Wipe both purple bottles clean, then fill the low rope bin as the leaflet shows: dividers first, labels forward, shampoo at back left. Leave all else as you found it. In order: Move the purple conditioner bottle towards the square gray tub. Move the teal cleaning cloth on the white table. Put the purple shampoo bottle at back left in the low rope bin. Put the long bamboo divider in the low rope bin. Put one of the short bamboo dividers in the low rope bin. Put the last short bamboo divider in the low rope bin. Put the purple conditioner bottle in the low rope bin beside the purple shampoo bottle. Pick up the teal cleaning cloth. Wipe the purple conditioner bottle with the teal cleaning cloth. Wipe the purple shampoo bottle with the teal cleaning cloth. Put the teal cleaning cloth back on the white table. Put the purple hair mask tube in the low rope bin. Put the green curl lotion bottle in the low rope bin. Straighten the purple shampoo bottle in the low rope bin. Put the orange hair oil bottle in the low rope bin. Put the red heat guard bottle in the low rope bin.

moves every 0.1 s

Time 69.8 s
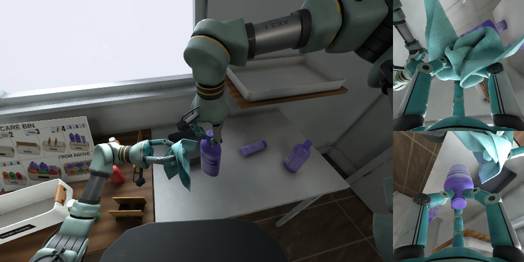C546 R506586327507600504471499596020t500483645i515508646m483509646e569514315 L479608328600492497508600500011t500514643i515492646m491495647e409632263 E497546

hold
hold
L501498499
hold
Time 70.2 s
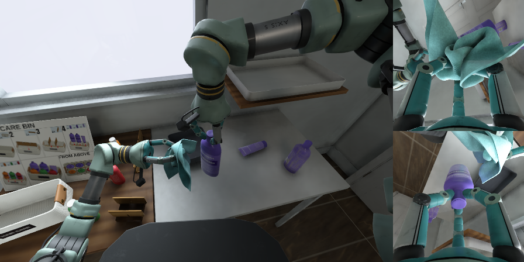C546 R506586327508600504472499596020t500483645i515508645m483509646e570514315 L479608328600492497508600500011t500514643i515492646m491495647e409632263 E497546

hold
hold
L489498497501500509500
L477498494501500517500
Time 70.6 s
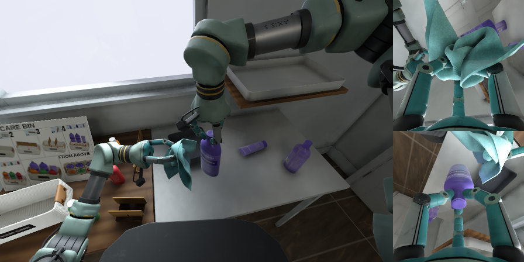C546 R506586327507600504472499596020t500483645i515508645m483509646e570514315 L478608328600495497505600500011t500514643i515492646m491496647e408631263 E497546

L468497493501500523500
L467498492501500524500
L467498492501500524500
L468498492501501524500
